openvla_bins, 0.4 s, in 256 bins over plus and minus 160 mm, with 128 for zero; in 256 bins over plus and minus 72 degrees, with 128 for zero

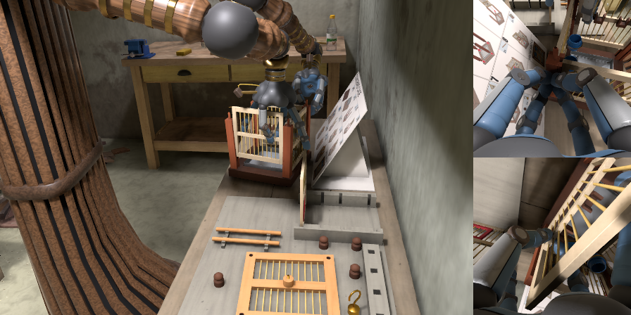R 114 -64 1271, 1 92 38, 66 -29 70, 2, tips 0 -12 179, 119 0 176, 1 10 178, -120 0 176. L 248 -163 1416, -14 85 -51, -80 -40 -44, 0, tips 0 8 175, 11 1 177, 1 -7 177, -10 0 177. Camera 673, -7 -90 -44

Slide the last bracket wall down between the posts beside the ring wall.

130 127 131 128 128 128 0 128 128 128 125 128 129 128 129 129 129 128 128 128 128 128 128 128 128 0 128 127 129 127 128 128 128 128 128 129 128 128
